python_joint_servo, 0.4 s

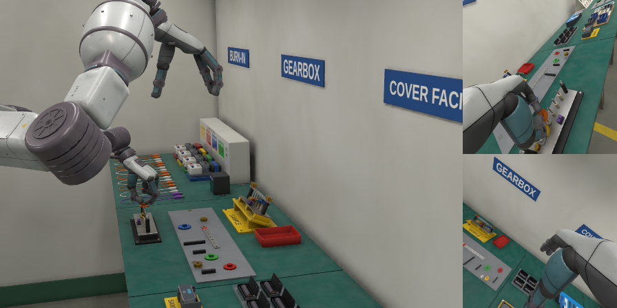R joints 111 60 -48 117 -104 104 -131, 630 -289 538, 0 0 -100, 100 0 0, 119, tips 21 -14 152, 30 130 154, 6 130 155. L joints 69 70 -60 119 70 -46 5, 615 252 90, 1 -5 -100, -74 67 -4, 0, tips 24 -42 133, 27 -69 136, 9 -56 79. Torso joints 474. Base. Camera 266 -1655 691, 32 92 -22, 94 -34 -2
right.servo_j([1.946, 1.039, -0.833, 2.044, -1.812, 1.823, -2.291])
right.gripper.move(0.119)
right.move_thumb(0.021, -0.014, 0.152)
right.move_index(0.030, 0.130, 0.154)
right.move_middle(0.006, 0.130, 0.155)
left.servo_j([1.203, 1.216, -1.055, 2.078, 1.214, -0.811, 0.090])
left.gripper.move(0.000)
left.move_thumb(0.024, -0.042, 0.133)
left.move_index(0.027, -0.069, 0.136)
left.move_middle(0.009, -0.056, 0.079)
torso.move(0.474)
base.move(0.000, 0.000, 0.000)

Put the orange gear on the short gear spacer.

left.servo_j([1.195, 1.213, -1.058, 2.072, 1.206, -0.803, 0.090])
left.move_thumb(0.024, -0.047, 0.131)
left.move_index(0.028, -0.065, 0.134)
left.move_middle(0.009, -0.055, 0.079)
